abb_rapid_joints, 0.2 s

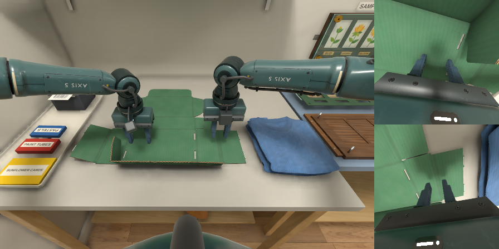R joints 98 26 -105 88 -83 79 61, 498 -103 48, 1 -1 -100, -1 -100 1, 27. L joints 102 31 -118 89 -78 69 -128, 504 159 15, 0 0 -100, 1 100 0, 50. Torso joints 280. Base. Head 0 42. Camera 110 0 435, 74 0 -67, 0 -100 0
T_ROB_R: MoveAbsJ [97.6,25.9,-104.6,87.8,-83.2,79.5,61.1], vmax, fine, tool0;
T_ROB_R: g_MoveTo 27.5;
T_ROB_L: MoveAbsJ [102.1,30.8,-117.8,88.6,-78.3,69.1,-127.6], vmax, fine, tool0;
T_ROB_L: g_MoveTo 49.8;
Set_torso [280.4];
Set_base [0.0,0.0,0.0];
Set_head [0.1,42.1];

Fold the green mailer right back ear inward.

T_ROB_R: MoveAbsJ [98.0,31.6,-105.4,90.9,-83.9,80.0,58.7], vmax, fine, tool0;
T_ROB_R: g_MoveTo 1.0;
T_ROB_L: MoveAbsJ [100.4,30.2,-118.4,87.4,-78.7,67.9,-128.1], vmax, fine, tool0;
T_ROB_L: g_MoveTo 49.7;
Set_torso [278.7];
Set_base [0.1,-0.1,0.0];
